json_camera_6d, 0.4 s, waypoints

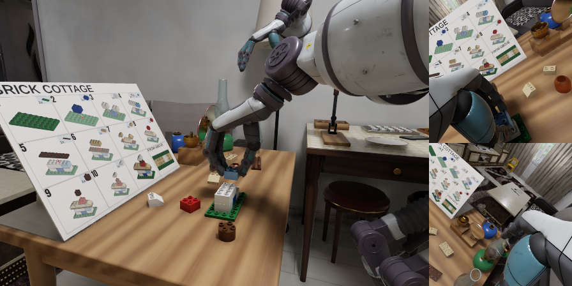R 176 -288 938, -1 97 23, -100 -3 8, 119, tips 21 -14 152, 30 130 154, 6 130 155. L 42 56 577, -2 97 25, 94 10 -33, 25, tips 22 -36 153, 33 -82 154, 9 -81 154. Camera 1024, 1 -97 -23
{"right": {"position": [0.176, -0.288, 0.938], "rotation": [-0.084, 0.224, -0.971, -0.996, -0.029, 0.079], "gripper": 0.119, "thumb": [0.021, -0.014, 0.152], "index": [0.030, 0.130, 0.154], "middle": [0.006, 0.130, 0.155]}, "left": {"position": [0.042, 0.056, 0.577], "rotation": [0.342, -0.231, 0.911, 0.939, 0.105, -0.327], "gripper": 0.025, "thumb": [0.022, -0.036, 0.153], "index": [0.033, -0.082, 0.154], "middle": [0.009, -0.081, 0.154]}}

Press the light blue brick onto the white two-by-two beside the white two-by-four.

{"right": {"position": [0.177, -0.288, 0.937], "rotation": [-0.083, 0.224, -0.971, -0.996, -0.029, 0.079], "gripper": 0.119, "thumb": [0.021, -0.014, 0.152], "index": [0.030, 0.130, 0.154], "middle": [0.006, 0.130, 0.155]}, "left": {"position": [0.042, 0.063, 0.578], "rotation": [0.352, -0.217, 0.911, 0.936, 0.104, -0.336], "gripper": 0.011, "thumb": [0.026, -0.069, 0.140], "index": [0.031, -0.064, 0.148], "middle": [0.008, -0.062, 0.147]}}
